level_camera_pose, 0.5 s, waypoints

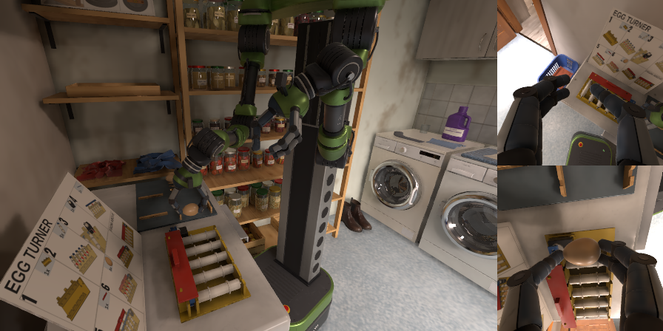R -186 435 683, -2 100 4, 92 1 40, 48, tips 0 -32 145, 12 34 147, -12 31 147. L 40 149 474, -43 71 -55, -79 0 61, 29, tips 0 24 146, 12 -23 146, -12 -23 147. Base. Camera 1388, 1 37 93, 100 -2 0
R453609421498600504592501540048t500500500i500500500m500500500 L510537369457571445421500561029t500500500i500500500m500500500 B500500500

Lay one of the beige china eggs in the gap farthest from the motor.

R476609374517592464592499540033t500509498i500493499m500493499 L510537368457571445421500561030m500501500
